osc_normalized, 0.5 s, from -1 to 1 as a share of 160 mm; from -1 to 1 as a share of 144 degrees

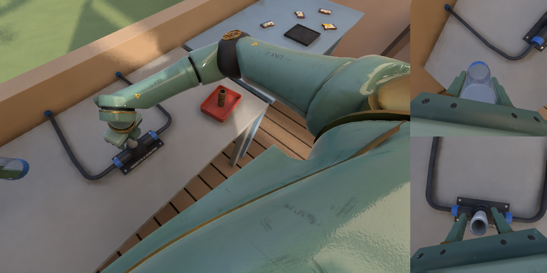R 501 2 859, 29 15 -94, 49 -87 1, 55. L 525 276 966, 33 3 -94, -80 -53 -30, 54. Base. Camera 114 -39 1374, 40 -29 -87, -59 -81 0

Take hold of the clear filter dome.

[-0.045, -0.025, 0.144, 0.000, 0.000, 0.000, 0.00, -0.014, -0.154, 0.009, -0.003, 0.011, -0.003, 0.19, 0.000, 0.000, 0.000]
